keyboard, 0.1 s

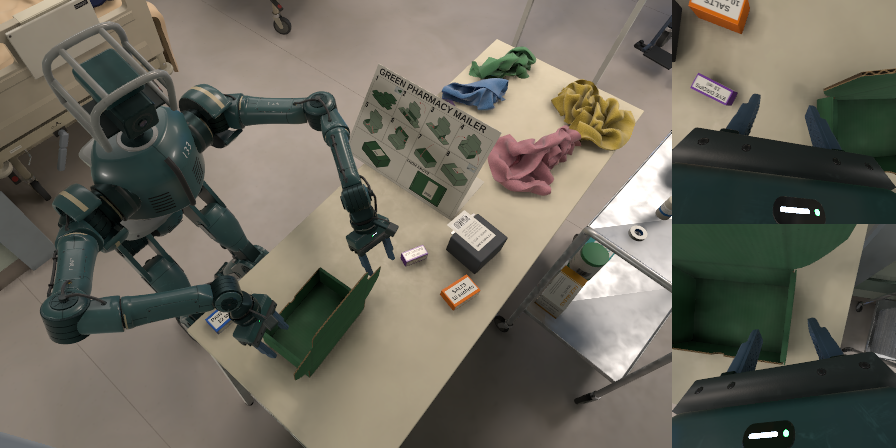R -139 1140 383, 44 88 -18, -33 -3 -95, 64. L 117 1137 588, 32 86 -38, -77 1 -63, 64. Base. Camera 1248, 0 85 53, 100 0 0

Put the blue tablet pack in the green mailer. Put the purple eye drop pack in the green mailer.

R> a9 w6 q4 j1 z9 L> d17 w13 i1 e3 j1 z28
